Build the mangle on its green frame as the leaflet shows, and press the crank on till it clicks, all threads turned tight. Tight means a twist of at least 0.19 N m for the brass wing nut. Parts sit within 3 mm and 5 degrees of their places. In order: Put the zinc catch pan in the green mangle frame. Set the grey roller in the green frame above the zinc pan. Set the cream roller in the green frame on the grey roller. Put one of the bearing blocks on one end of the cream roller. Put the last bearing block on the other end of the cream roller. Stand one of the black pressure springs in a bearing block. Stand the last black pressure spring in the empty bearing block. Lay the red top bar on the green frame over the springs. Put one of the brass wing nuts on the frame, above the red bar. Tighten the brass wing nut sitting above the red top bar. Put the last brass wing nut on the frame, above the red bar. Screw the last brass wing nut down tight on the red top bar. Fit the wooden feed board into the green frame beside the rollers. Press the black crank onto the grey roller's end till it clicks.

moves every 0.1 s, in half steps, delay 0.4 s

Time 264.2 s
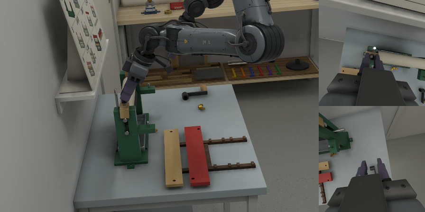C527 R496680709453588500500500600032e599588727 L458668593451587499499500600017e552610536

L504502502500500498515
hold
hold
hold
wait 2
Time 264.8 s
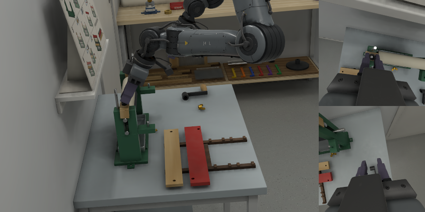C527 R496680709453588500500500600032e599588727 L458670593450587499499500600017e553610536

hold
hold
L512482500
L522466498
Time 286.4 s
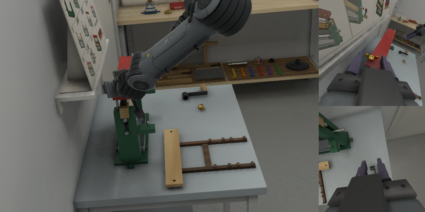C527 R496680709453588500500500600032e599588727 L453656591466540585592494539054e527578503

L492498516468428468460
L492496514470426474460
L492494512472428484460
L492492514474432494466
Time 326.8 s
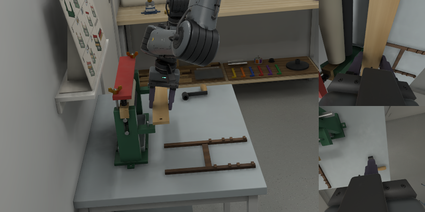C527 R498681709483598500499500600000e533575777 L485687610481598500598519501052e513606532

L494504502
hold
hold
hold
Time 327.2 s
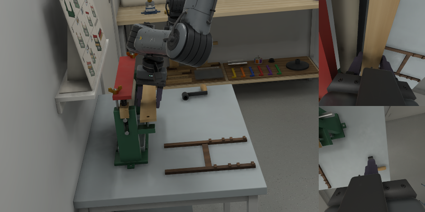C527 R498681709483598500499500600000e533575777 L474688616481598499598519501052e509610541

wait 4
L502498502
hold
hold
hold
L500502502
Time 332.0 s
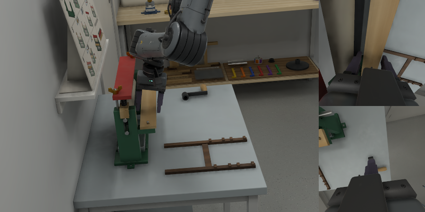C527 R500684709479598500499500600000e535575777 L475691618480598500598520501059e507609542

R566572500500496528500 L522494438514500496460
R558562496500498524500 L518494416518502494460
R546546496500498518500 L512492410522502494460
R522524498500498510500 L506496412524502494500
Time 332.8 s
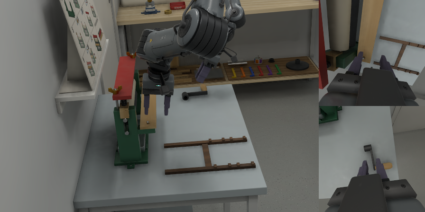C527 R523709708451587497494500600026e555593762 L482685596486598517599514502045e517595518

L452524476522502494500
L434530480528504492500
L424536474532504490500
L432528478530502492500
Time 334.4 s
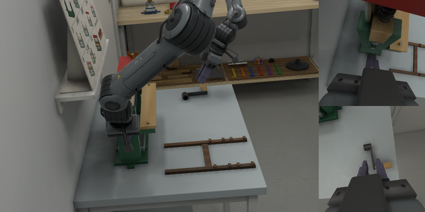C527 R523709708450587497494500600026e556594761 L458699582499579561600500501000e509592518

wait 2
R486520500
R474540500502498500500
R470546498
R474544498
R476542498
R478538498
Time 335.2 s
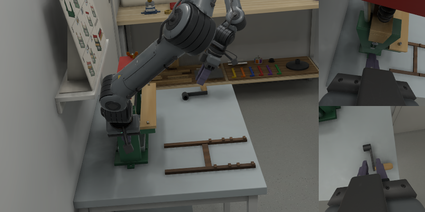C527 R522711709450587497494500600026e555595761 L458699582499579561600500501000e509592518

R488522498
R496506500
hold
R500500502500500500474
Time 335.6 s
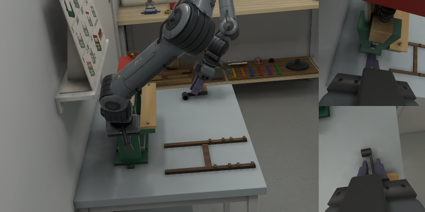C527 R516721708450587497494499600026e553601755 L458699582499579561600500501000e509592518

hold
hold
hold
hold
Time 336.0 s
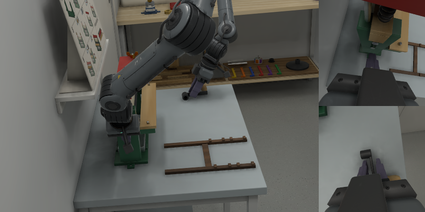C527 R514724708450587497494499600026e552602754 L458699582499579561600500501000e509592518

hold
hold
hold
R508480500
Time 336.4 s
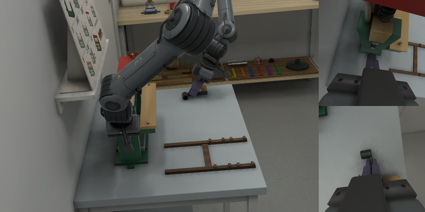C527 R514724708450587497494500600007e552602754 L458698582499579561600500501000e509592518

R514462500e500480524
R504462498 Le494494498
R480468496
R450468488 L498498498
R426468486500502500500
R406464482500504500500
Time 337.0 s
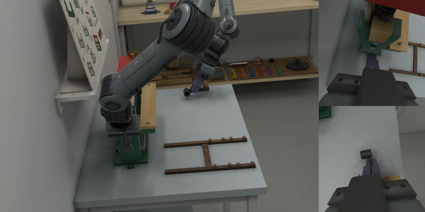C527 R516719708450587497493499600007e553600756 L458699582499579561600500501000e509592518

R394460480500504500500
R390456480500504500500e454498508
R390456480
R394458480498502500500
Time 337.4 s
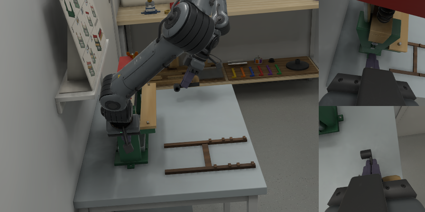C527 R504712705450587498495500600007e549597760 L458698582499579561600500501000e509592517

R404462480498504500500
R426470482
R450482482
R474494474
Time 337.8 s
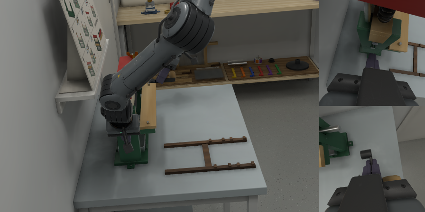C527 R479702701450587499497500600007e540597761 L458698582499579561600500501000e509591517

R488500468
R498502478
R500500494
hold
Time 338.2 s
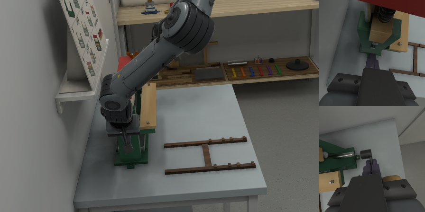C527 R465697696450586499499500600007e534599759 L458698582499579561600500501000e509591517

hold
hold
R500500500
hold
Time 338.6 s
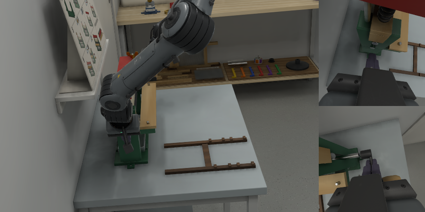C527 R464697693450587499499500600007e533601757 L458698582499579561600500501000e509591517

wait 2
R500500496 L500500504
R498500492 L500500508
R498500490 L500500510
R500500490 L500500508
R502498490 L500500508
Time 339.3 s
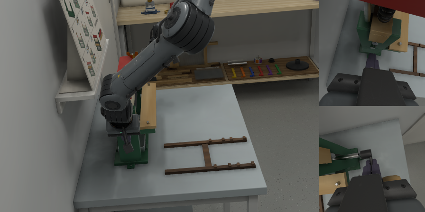C527 R464697693450587499499500600007e533601757 L458698582499579561600500501000e509591517

R502498488500500498500e492504496 L500500508
R502500484 L500500506
R502500482
R502500488
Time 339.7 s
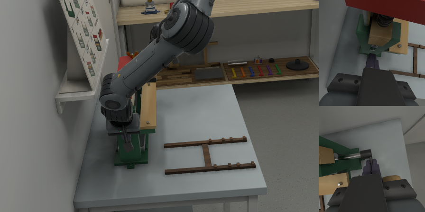C527 R464697691450586499499500600007e533603755 L458698584499579561600500501000e509592518

R502500490
R502500490
R502500490
hold
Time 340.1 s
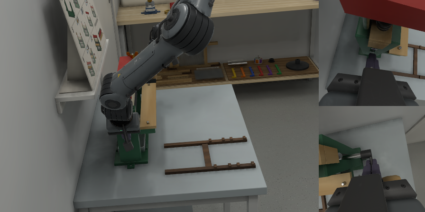C527 R464697688450587499499500600007e532604754 L458698585499579561600500501000e508592518

hold
hold
R502500490500496500500 L500500508
R500500482500494500500 L500500516
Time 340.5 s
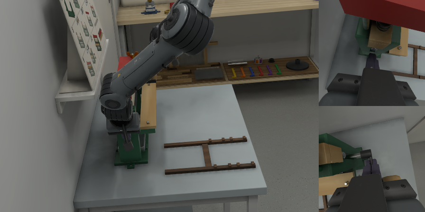C527 R464697686450587499499500600007e532605753 L458698585499579561600500501000e508592518

R500500474500490498500 L500500520
R500498468498488498500 L500498528
R500500466496488500500 L500496530
hold
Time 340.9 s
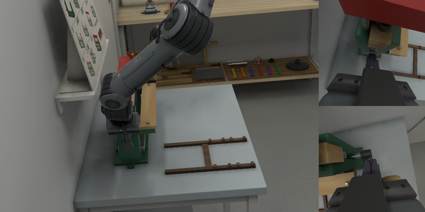C527 R464697686450587499499500600007e532605752 L458698586499579561600500501000e508593518

hold
R502500486494496498500 L500496518
R502500500494502498500 L500496504
R502500504 L500500490
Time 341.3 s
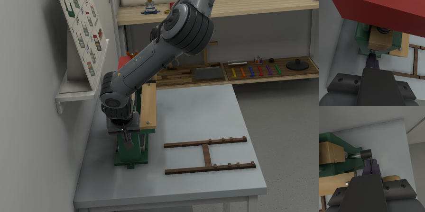C527 R464697686450587501498498600007e531605752 L458699586499581559600500502000e508593518

L502502480
R502500504500500500500 L502500482
hold
hold
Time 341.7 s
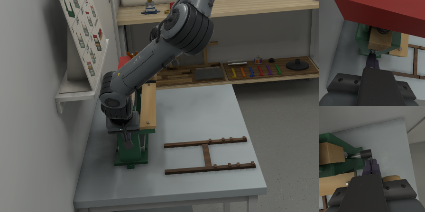C527 R464697686450587500499500600007e532605752 L458698586499580560600500501000e508592518

hold
R502500504500500500517
hold
hold
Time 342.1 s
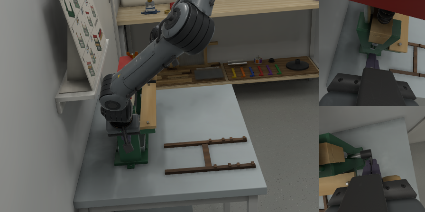C527 R464697686450587499499500600007e532605752 L458698583499579561600500501000e509592517

hold
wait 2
R500500500
hold
hold
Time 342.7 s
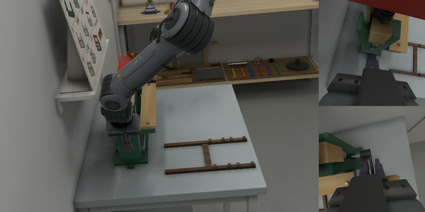C527 R464697686450587499499500600024e532605752 L458698583499579561600500501000e509592517

hold
R514478502 L502490482
R528456506500498498500 L508480466500498498500
R540452516502484494500e506456548 L520476462494488496500
R546454526504468490540e500438564 L534472470488476492500
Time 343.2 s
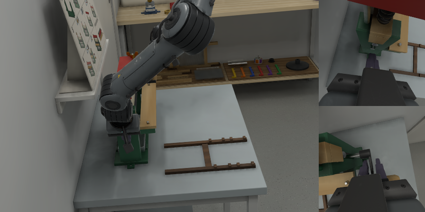C527 R464697686450587499499500600024e532605753 L458698583499579561600500501000e509592517

R556452542506456486540 L554462470482464488500
R566448548508448482540 L568452462476456486540
R572446552508444480540 L578448456474450486540
R570448552508446480540 L578446458474446488540
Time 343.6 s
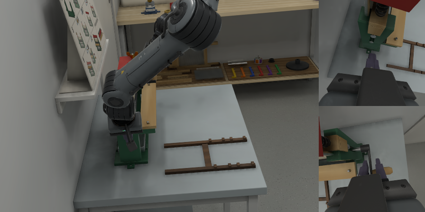C527 R471689688453588496490499600024e534599759 L461694576497581558600498508000e512588513

R558456546506454482540 L580444460476444492540
R544466534504466486536 L576444460480446496540
R524482518502482492500 L566454464484454496540
R508496506500494496500 L550466474486464498540
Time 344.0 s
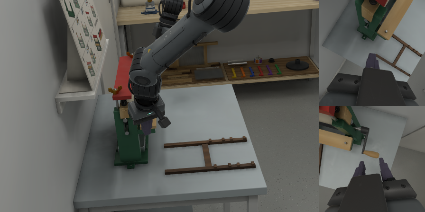C527 R483678698466593487457497590044e533579775 L474685568490590543592493538000e526574501

L526482486492482498540
L508496496498496500539
hold
hold
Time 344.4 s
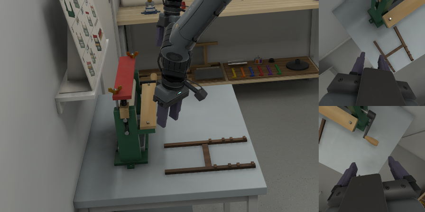C527 R493671705479596483435499576094e532565781 L491673560481596521570498572041e533556494

hold
hold
hold
hold
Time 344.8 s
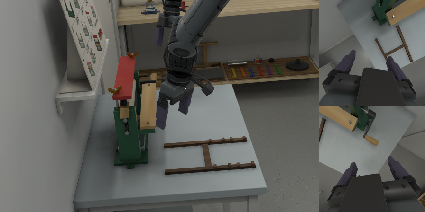C527 R493671705480597483435500576094e532564781 L494671558480597516564500577094e534553493

hold
hold
hold
hold
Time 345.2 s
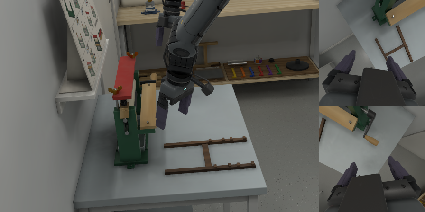C527 R493671705480597483435500576094e532565781 L494671558480597516564500577094e534553493

hold
hold
hold
hold
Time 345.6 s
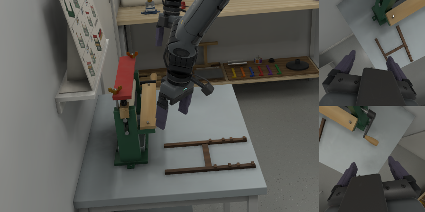C527 R493671705480597483435500576094e532565781 L494671558480597516564500577094e534553493

done
